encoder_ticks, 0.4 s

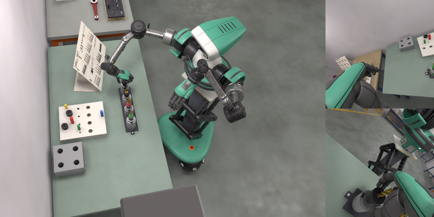R joints 105 60 -112 81 -55 105 47, 411 -343 144, 0 1 -100, -90 44 0, 51, tips 15 14 124, 24 79 125, 6 80 126, -10 40 66, -22 39 60. L joints 119 37 -58 92 81 -115 50, 438 153 539, 0 0 -100, -100 0 0, 96, tips 15 12 123, 21 -106 124, 4 -106 125, -13 -107 122, -28 -104 102. Torso joints 312. Base. Camera 1145 668 1834, -40 -34 -85, -74 67 8
3240,2726,778,2974,1417,3244,2581,51,15,14,124,24,79,125,6,80,126,-10,40,66,-22,39,60,3406,2472,1391,3091,2970,737,2616,96,15,12,123,21,-106,124,4,-106,125,-13,-107,122,-28,-104,102,312,0,0,2048

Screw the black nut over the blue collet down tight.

3285,2655,717,3082,1194,3326,2153,52,15,13,124,24,80,126,6,80,125,-10,40,66,-21,39,59,3398,2477,1390,3100,2970,741,2619,96,15,12,123,21,-106,124,4,-106,125,-13,-107,122,-28,-104,102,316,0,0,2048
